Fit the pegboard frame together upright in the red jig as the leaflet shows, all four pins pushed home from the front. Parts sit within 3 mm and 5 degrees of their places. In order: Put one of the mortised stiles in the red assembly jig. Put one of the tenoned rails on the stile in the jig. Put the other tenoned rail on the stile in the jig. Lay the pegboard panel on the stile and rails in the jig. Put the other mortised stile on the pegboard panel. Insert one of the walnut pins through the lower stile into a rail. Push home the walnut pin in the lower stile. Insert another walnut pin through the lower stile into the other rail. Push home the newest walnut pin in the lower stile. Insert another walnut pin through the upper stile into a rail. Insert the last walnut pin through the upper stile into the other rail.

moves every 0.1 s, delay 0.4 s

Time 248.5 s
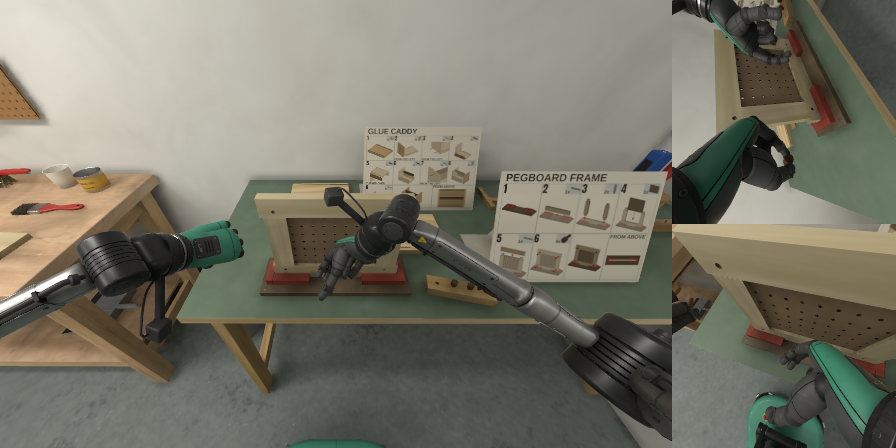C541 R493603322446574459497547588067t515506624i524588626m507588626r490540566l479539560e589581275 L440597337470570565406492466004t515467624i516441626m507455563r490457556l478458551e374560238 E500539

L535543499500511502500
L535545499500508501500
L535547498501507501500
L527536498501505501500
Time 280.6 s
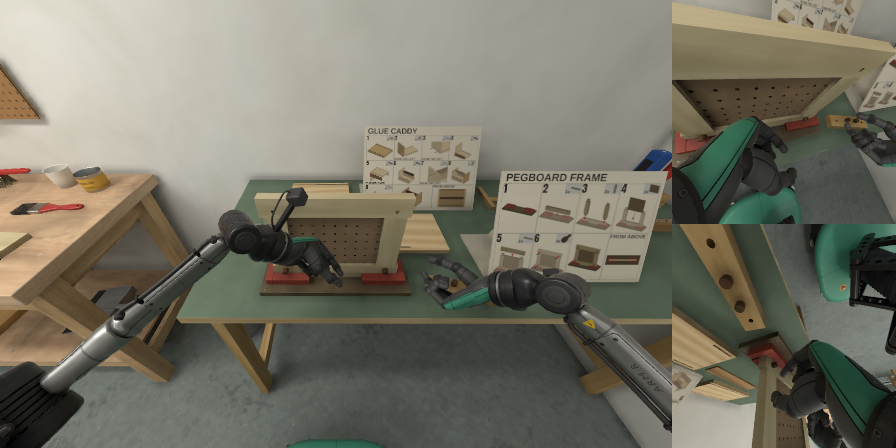C541 R552605332443510581483596476013t515527624i515567625m507543574r490540566l478539559e609585220 L500603325570562465492458410014t515474624i515433625m507457575r490460566l478461559e404589264 E500539

R504495495512487491500
R504495495512487491500
R504496495512487491500
R504496494512487490500
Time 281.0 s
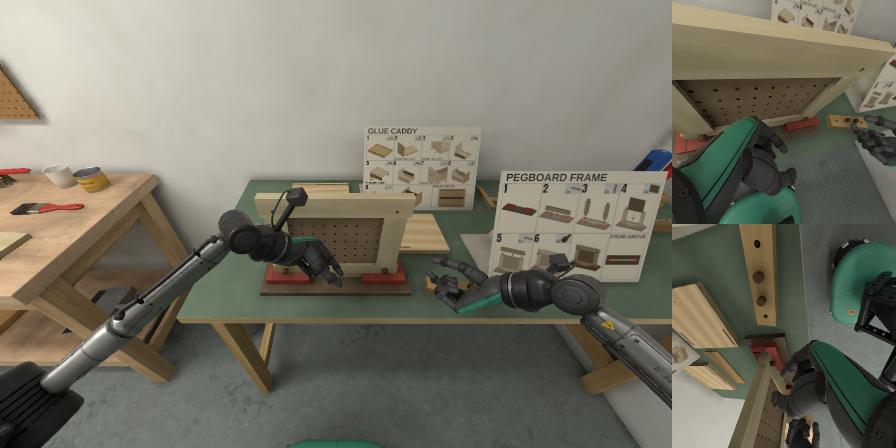C541 R554603330430507571499600490013t515527624i515567625m507543574r490540566l478539559e611581218 L500603325570562465492458410014t515474624i515433625m507457575r490460566l478461559e404589264 E500539

R504496494512487490500
R503497494512487491500
R504497494512487491500
R504498493512488491500
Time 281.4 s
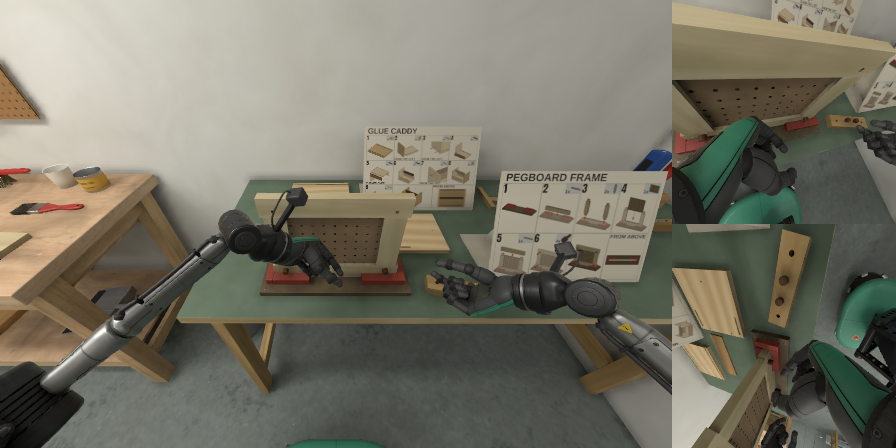C541 R555601327418506557513599508013t515527624i515567625m507543574r490540566l478539559e613578215 L500603325570562465492458410014t515474624i515433625m507457575r490460566l478461559e404589264 E500539

R504497493512488490500
R504498493512487490500
R504498494512487491500
R504500494512487491500
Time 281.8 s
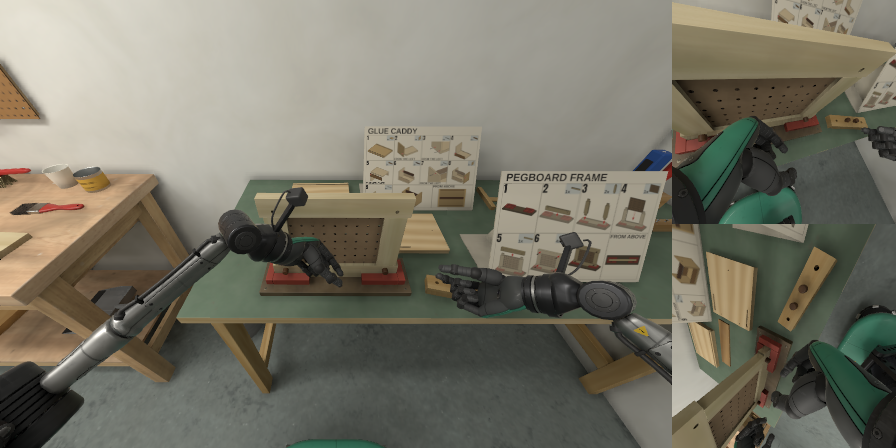C541 R556600324410509543523593528013t515527624i515567625m507543574r490540566l478539559e613577213 L500603325570562465492458410014t515474624i515433625m507457575r490460566l478461559e404589264 E500539

R504500493513487491500
R504500492513487491500
R504500493512488491500
R504500493512488490500
